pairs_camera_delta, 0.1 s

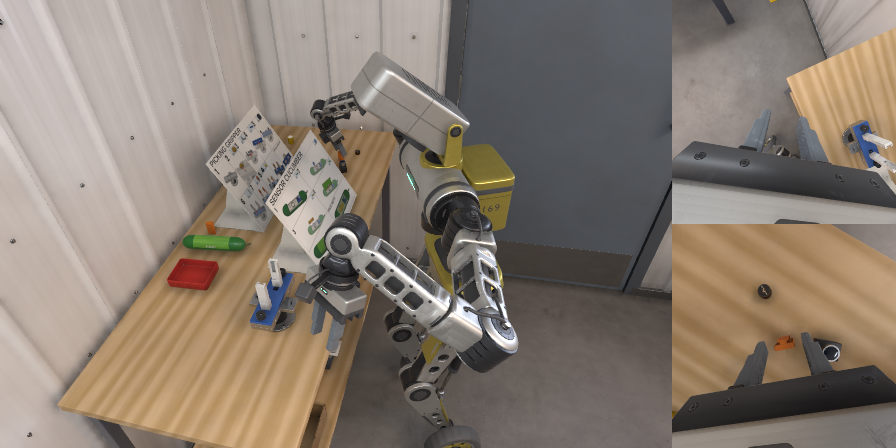R 17 -297 1912, 37 60 71, 47 54 -70, 48. L -20 201 862, -18 87 45, -61 -46 64, 37. Base. Camera 1883, -7 -77 -63

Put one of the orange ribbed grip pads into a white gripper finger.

R: position x=+2 y=+16 z=+13 rotation rx=+0.1 ry=-0.1 rz=+0.0 | base forward=+0 left=+0 turn_left=+0.0
